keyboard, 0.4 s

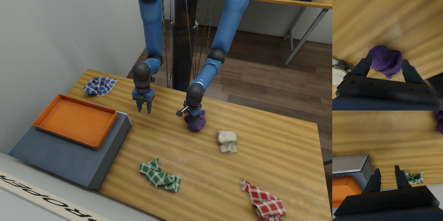R -138 702 456, -6 97 -25, 97 0 -24, 40. L 106 798 459, 0 100 0, -45 0 89, 83. Base. Camera 885, -3 84 54, 100 4 0

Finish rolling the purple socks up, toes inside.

L> a7 f7 w14 e14 x4
